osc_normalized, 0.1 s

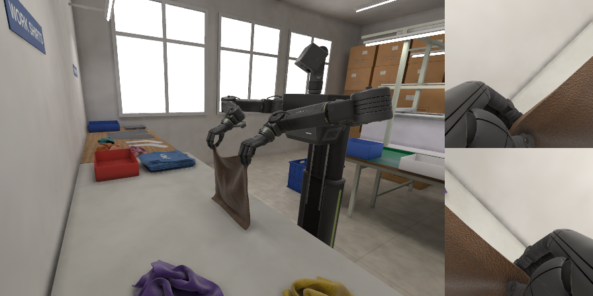R 526 -148 271, 24 2 -97, 97 9 24, 0, tips 14 37 102, 19 50 105, 4 49 104, -11 45 102, -23 46 92. L 524 102 270, 24 -2 -97, -97 7 -24, 0, tips 15 -36 103, 18 -48 105, 4 -48 105, -10 -43 102, -23 -45 92. Base. Camera 981 732 514, -48 -84 -24, -87 49 3

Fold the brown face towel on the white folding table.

[-0.065, 0.002, 0.018, 0.001, -0.012, 0.000, 0.99, 0.000, 0.000, 0.000, 0.000, 0.000, 0.000, 0.000, 0.000, 0.000, 0.000, 0.000, 0.000, 0.000, 0.000, 0.000, -0.065, -0.001, 0.017, 0.003, -0.005, 0.000, 1.00, 0.000, 0.000, 0.000, 0.000, 0.000, 0.000, 0.000, 0.000, 0.000, 0.000, 0.000, 0.000, 0.000, 0.000, 0.000, 0.000, 0.000, 0.000]
